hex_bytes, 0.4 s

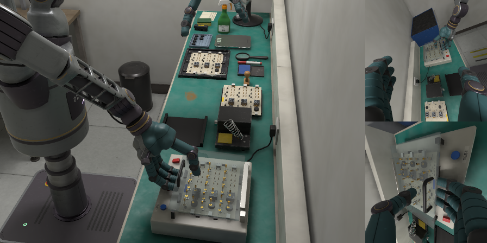R -24 1008 1028, 57 82 -12, -80 58 15, 58, tips 0 -45 231, 37 42 234, 0 42 234, -37 42 235. L 97 628 1463, 4 57 -82, -90 38 22, 202, tips 0 120 232, 37 -117 234, 0 -117 234, -37 -117 234. Camera 1945, -2 60 80, 100 3 0

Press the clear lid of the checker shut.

80A8636627917FF7FFB498008008008008127FF8008138038008138017FE8007FD8017FF7FF000800800800800800800800800800800800800
